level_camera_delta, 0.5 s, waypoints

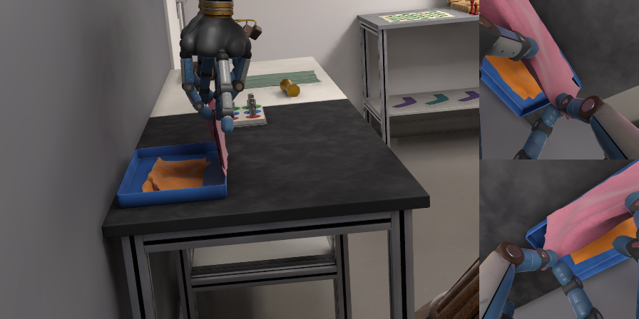R -93 298 1537, -13 99 0, -96 -13 -23, 0, tips 0 -16 176, 116 0 177, 0 2 173, -116 0 177. L -76 294 1341, -13 99 -1, 96 13 23, 0, tips 0 7 180, 116 0 177, -1 -12 178, -116 0 177. Base. Camera 1255, -3 28 96, 100 9 0

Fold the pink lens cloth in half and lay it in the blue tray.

R500500500500500500500t500504498i500500500m500495497r500500500 L500500500500500501500t500488493i501500500m501514492r500500500 B500500500
